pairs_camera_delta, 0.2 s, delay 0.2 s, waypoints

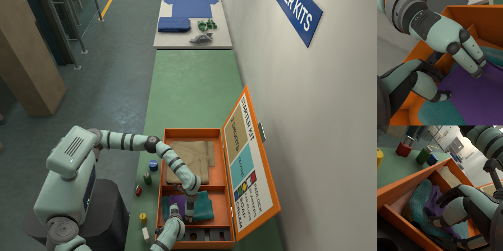R -73 444 1188, 0 53 85, -1 -85 53, 32, tips 13 16 104, 18 61 105, 3 62 105. L -1 444 1188, -1 57 82, -1 -82 57, 32, tips 13 -17 104, 18 -62 105, 3 -62 105. Base. Camera 1238, 0 -67 -74

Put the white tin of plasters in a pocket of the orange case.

R: position x=+0 y=-27 z=-30 rotation rx=-4.3 ry=+0.9 rz=+1.2 grip=+1 thumb thumb_x=+0 thumb_y=+0 thumb_z=+0 index index_x=+0 index_y=+0 index_z=+0 middle middle_x=+0 middle_y=+0 middle_z=+0 | L: position x=+0 y=-34 z=-23 rotation rx=-6.5 ry=-0.4 rz=-0.7 grip=-1 thumb thumb_x=+0 thumb_y=+1 thumb_z=+0 index index_x=+0 index_y=+0 index_z=+0 middle middle_x=+0 middle_y=+0 middle_z=+0 | base forward=+0 left=+0 turn_left=+0.0
